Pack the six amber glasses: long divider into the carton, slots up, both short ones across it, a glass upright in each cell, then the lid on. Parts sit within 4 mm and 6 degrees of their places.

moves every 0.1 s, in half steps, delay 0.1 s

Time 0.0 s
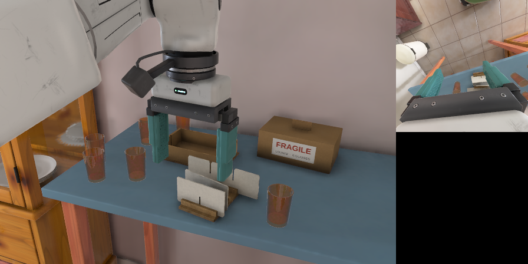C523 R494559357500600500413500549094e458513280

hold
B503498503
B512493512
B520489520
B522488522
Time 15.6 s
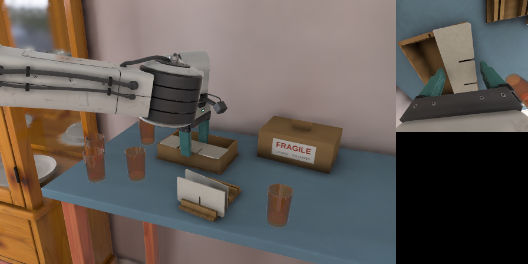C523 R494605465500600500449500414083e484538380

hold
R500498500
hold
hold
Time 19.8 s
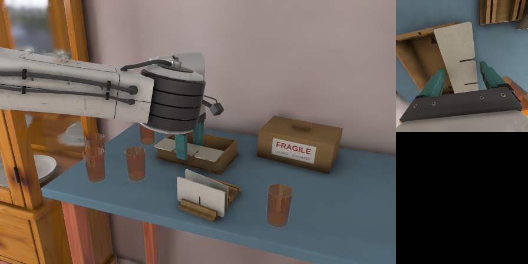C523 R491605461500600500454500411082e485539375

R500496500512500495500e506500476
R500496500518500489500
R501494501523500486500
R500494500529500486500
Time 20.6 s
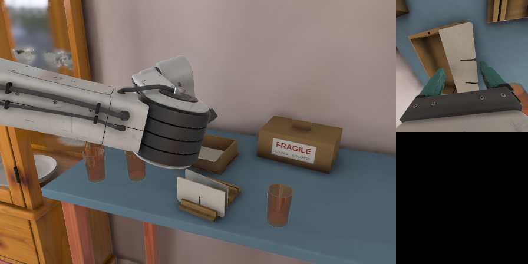C523 R491603461515594529456533416082e486546358

R500492500533500484500
R500490500533498484500
R499492499533498484500
R499492499532500483500e468556452
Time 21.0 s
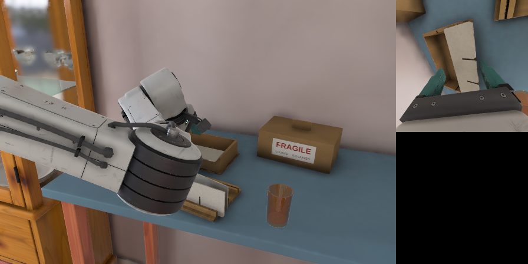C523 R491601461526582550462557427082e482556346

R499492499530500484500
R500490497529500486500
R500492497528500487500
R499492499525500487500
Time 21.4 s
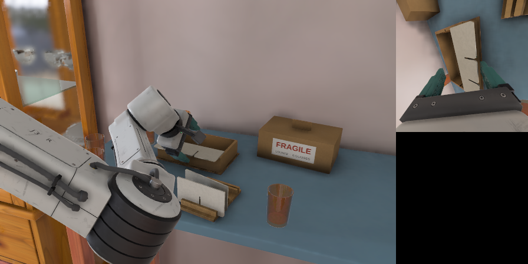C523 R491599461534566567470575442082e475568337

R499494499519500490500
R500496497515500492500
R501498499511500494500
R500498500510500495500
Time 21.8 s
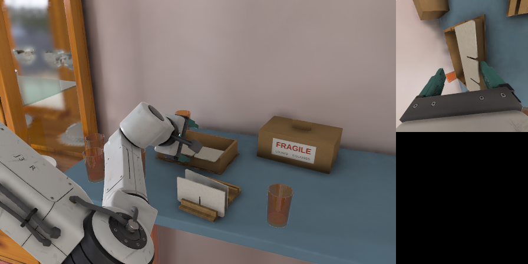C523 R491598460539551576477586454082e465578331

hold
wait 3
R500500500500500500460
R500500500500500500460
R499500499500500500460
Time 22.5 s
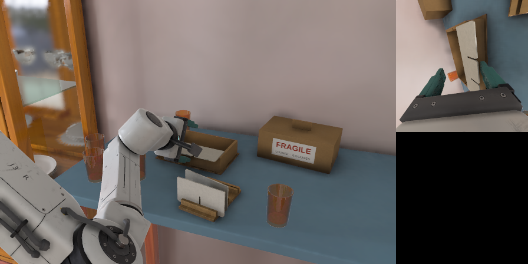C523 R491598460540548578478588457082e464580331

hold
R500498500500500500460
R500498500500500500460
R500498500500500500460
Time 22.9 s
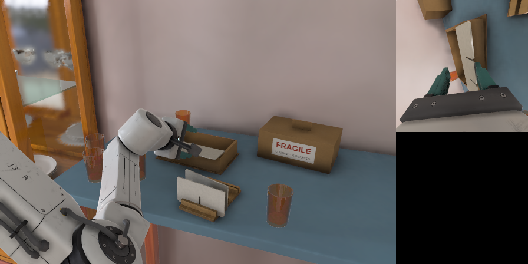C523 R490598460540548578478588457055e464580331

R500500500500500500460
R500500500500500500460
R500500500500500500462
hold
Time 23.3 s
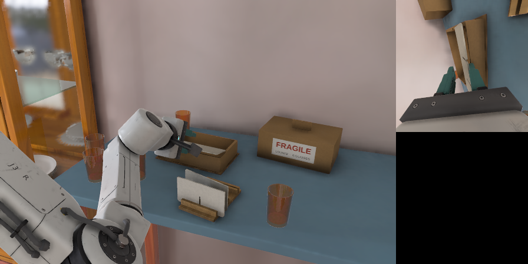C523 R491598460540548578478588457029e464580331

hold
hold
hold
hold
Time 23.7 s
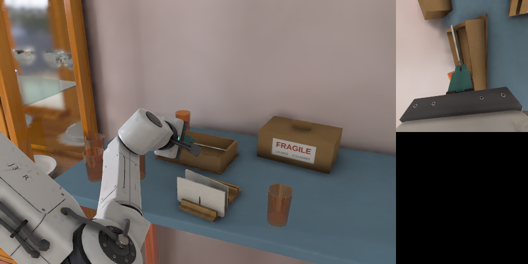C523 R491598460540548578478588457002e464580331

hold
R500494500496500502500
R501490501492500503500
R503486505486500506500
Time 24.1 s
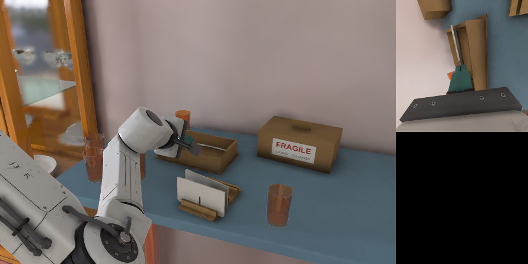C523 R491597460540550577477587456002e464579331

R503484508479500511500
R505482510474500514500
R506482511470500516500
R506484514466500517500
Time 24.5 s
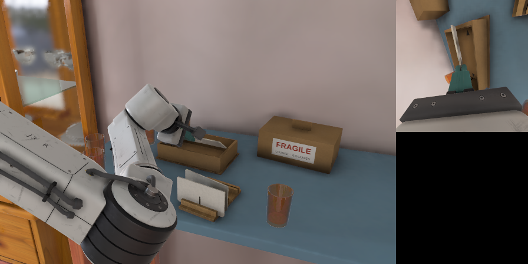C523 R492593462534567566469575441002e478563339

R507486517464500516500
R508488515464500516500
R509490516464500519500
R509490516464500519500
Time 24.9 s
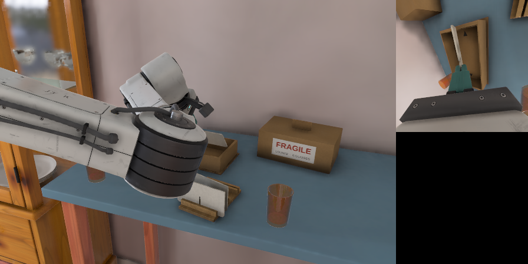C523 R494591466524585547461552424002e486545353

R508490518464500519500
R508492518466500517500
R508494518466500517500
R507496517468500517500
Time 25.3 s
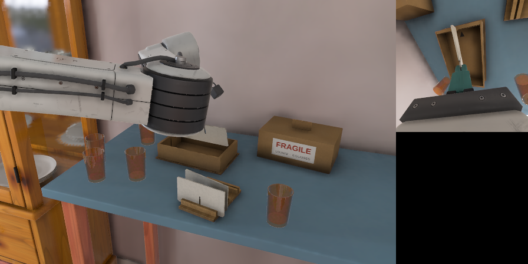C523 R496590470512597523456526414002e487534370

R508496515471500514500e487462574
R506496514477500511500
R506496511481500510500
R505498507485500508500
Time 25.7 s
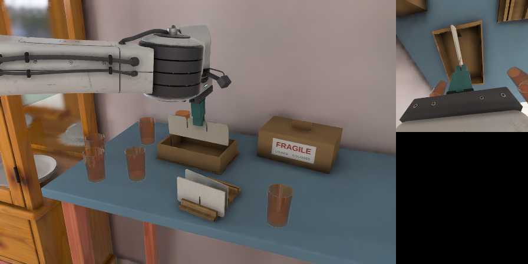C523 R497589473503600507455508411002e485528382

R503498505488500505500
hold
hold
hold
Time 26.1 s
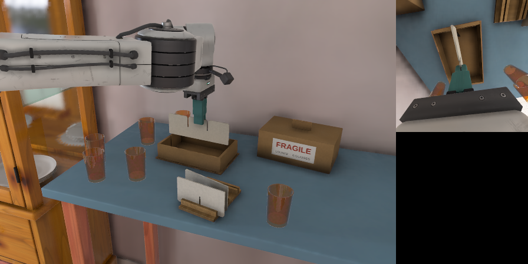C523 R497589474500600500455500411002e483527389

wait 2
R500506500
R500512500
R500512500
R501508499
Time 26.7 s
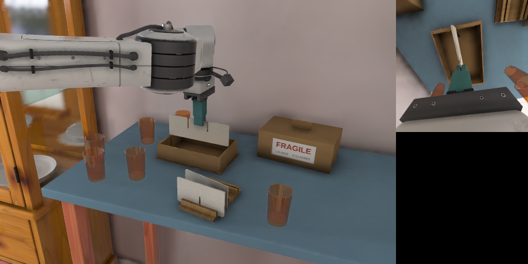C523 R498591474500600500455500411002e483528389

R501508499
R500510500
hold
R499504499
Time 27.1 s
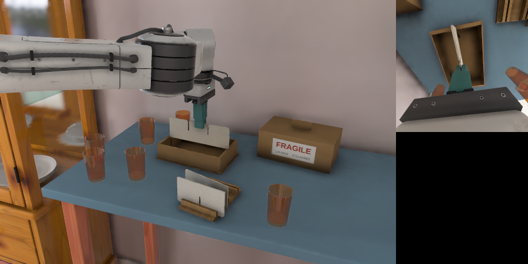C523 R498592474500600500455500411002e483529389

hold
hold
R500496500
R500490500
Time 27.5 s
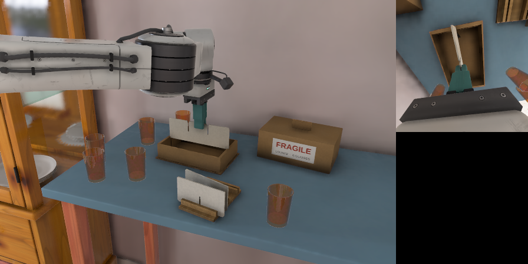C523 R498592474501600500455500411002e483529389

R500482500
R499480499
R499486499
hold
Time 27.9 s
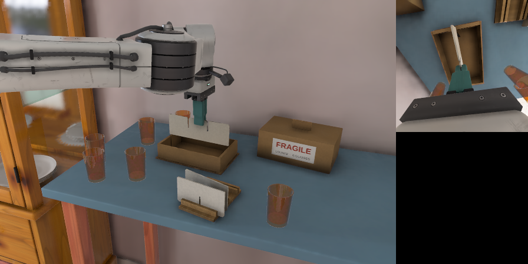C523 R498589473500600500455500411002e483528389

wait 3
R500506500501500501500
R500512500
R500512500
R500510500
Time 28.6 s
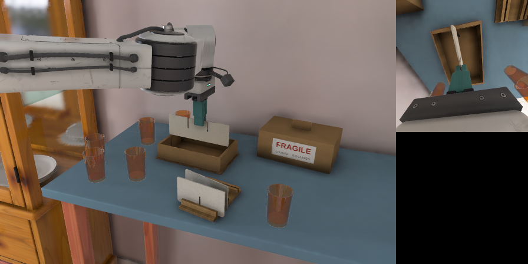C523 R498590473500600501455500411002e483528388

R500510500
R500510500
R500506500
hold
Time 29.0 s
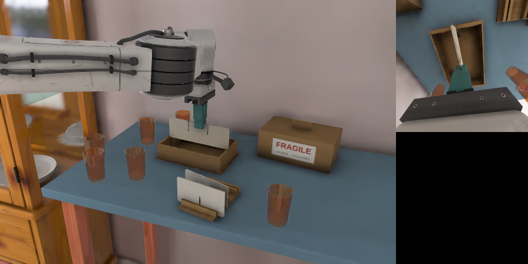C523 R498592474500600501455500411002e483530388

hold
R500514500e499502501
R500530500e497510503
R499540499e497518500
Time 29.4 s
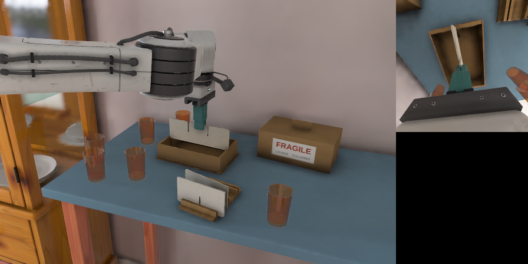C523 R498594474500600500455500411002e482530389

R499538499e497520500
R500528500
R500520500
hold
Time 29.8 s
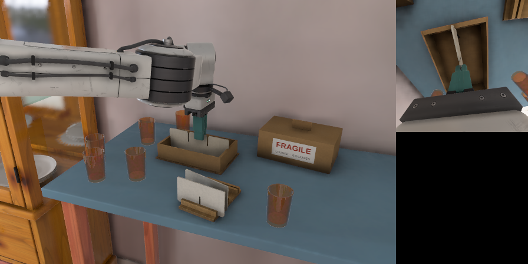C523 R498602474499600501455500411002e482534389

hold
hold
R500502500501500501518
R500500500
hold
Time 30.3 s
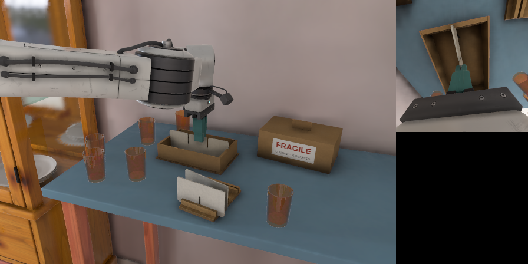C523 R498602474500600501455500411002e482534389

hold
hold
R500496500
R499480499
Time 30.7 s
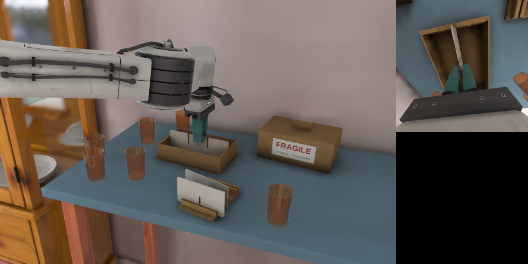C523 R498602474499600501455501411020e482534389

R500462497
R501442493
R499432483
R498444458499504501500e519468458
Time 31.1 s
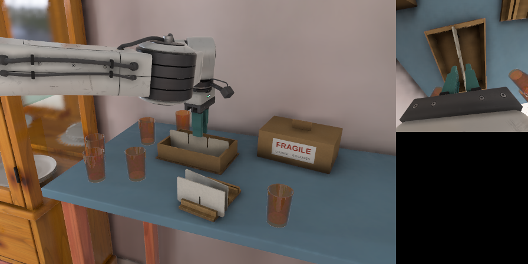C523 R498595473499600501455501411020e483531388

R496464432497506500500e523478435
R496484411499510499500e526488411
R496494400500512500500
R497498395499514501500
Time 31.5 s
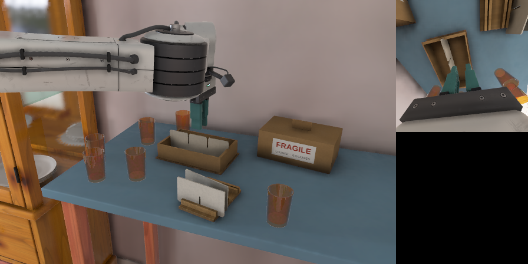C523 R497587460500600501451500413020e487526374

R497498395499514501500
R496502394500514500500e504498396
R497502395500512500500e499496397
R497508401499512501500
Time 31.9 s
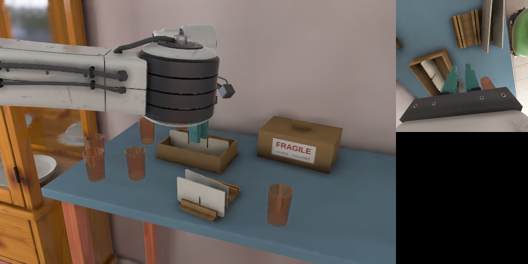C523 R496587435500600501441501419020e489527346

R496516411499510501500
R498522436
R498526463
R499524486
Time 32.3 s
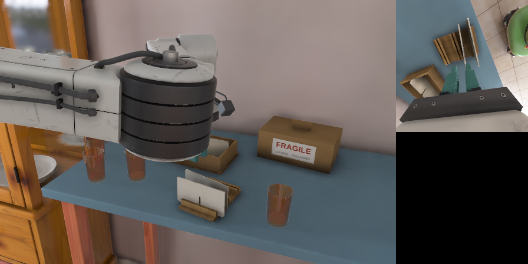C523 R496590420500600501437501422020e487529334

R498516496
R500508500
R501504501
R501502501
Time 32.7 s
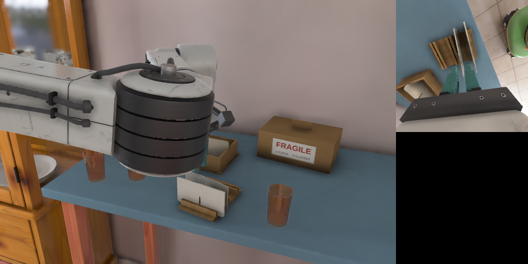C523 R495594418500600500437500422020e487532332

hold
hold
R504518496
R507534493499502499500
